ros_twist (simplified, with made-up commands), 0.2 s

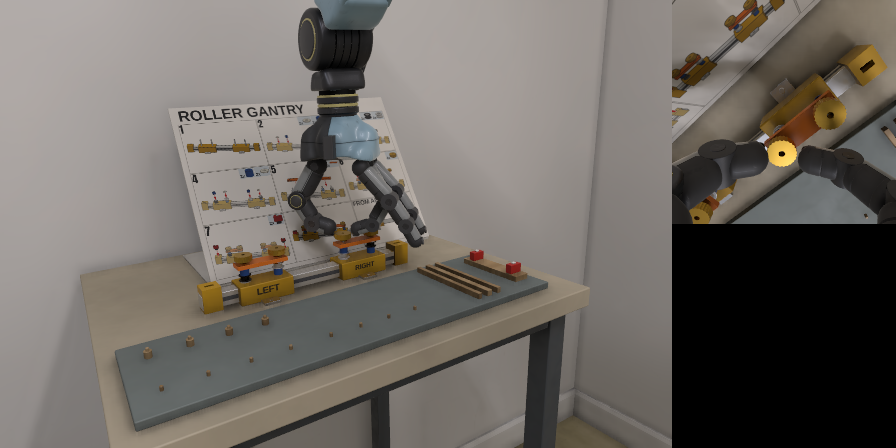R 738 -442 70, 0 0 -100, -100 8 0, 22, tips 0 -24 158, 30 111 168, 0 21 160, -30 111 167. Camera 618 261 272, 18 -95 -26, -98 -17 -5

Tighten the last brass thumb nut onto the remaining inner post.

twist: {linear: {x: 0.007, y: -0.002, z: -0.002}, angular: {x: 0.00, y: 0.05, z: 1.77}}
gripper: {position: 0.023}
thumb: {thumb_x: 0.000, thumb_y: 0.000, thumb_z: 0.000}
index: {index_x: 0.000, index_y: 0.041, index_z: -0.028}
middle: {middle_x: 0.000, middle_y: 0.000, middle_z: 0.000}
ring: {ring_x: 0.000, ring_y: 0.022, ring_z: -0.018}
